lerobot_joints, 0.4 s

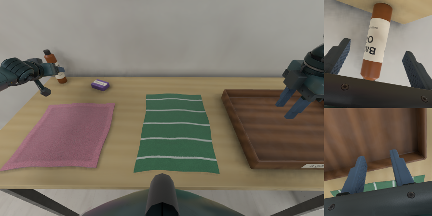R joints 86 71 -73 109 -86 103 -50, 410 -349 149, 0 1 -100, -100 3 0, 38. L joints 72 57 -77 66 -138 33 -133, 699 497 95, 83 22 -51, -25 97 0, 84. Torso joints 365. Base. Head 0 45. Camera 110 0 446, 71 0 -70, 0 -100 0
{"right_j1.pos": 86.5, "right_j2.pos": 70.8, "right_j3.pos": -73.4, "right_j4.pos": 108.9, "right_j5.pos": -86.3, "right_j6.pos": 102.9, "right_j7.pos": -49.9, "right_grip.pos": 34, "left_j1.pos": 71.7, "left_j2.pos": 56.6, "left_j3.pos": -77.0, "left_j4.pos": 66.1, "left_j5.pos": -137.7, "left_j6.pos": 32.8, "left_j7.pos": -132.9, "left_grip.pos": 76, "t1.pos": 365.0, "forward.pos": 0.0, "left.pos": 0.0, "turn_left.pos": 0.0, "pan.pos": 0.1, "tilt.pos": 44.6}

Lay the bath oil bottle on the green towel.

{"right_j1.pos": 86.5, "right_j2.pos": 70.7, "right_j3.pos": -73.5, "right_j4.pos": 108.8, "right_j5.pos": -86.4, "right_j6.pos": 102.9, "right_j7.pos": -50.0, "right_grip.pos": 34, "left_j1.pos": 74.7, "left_j2.pos": 43.2, "left_j3.pos": -79.0, "left_j4.pos": 40.1, "left_j5.pos": -121.4, "left_j6.pos": 24.6, "left_j7.pos": -152.5, "left_grip.pos": 76, "t1.pos": 365.0, "forward.pos": 0.0, "left.pos": 0.0, "turn_left.pos": 0.0, "pan.pos": 0.2, "tilt.pos": 44.6}
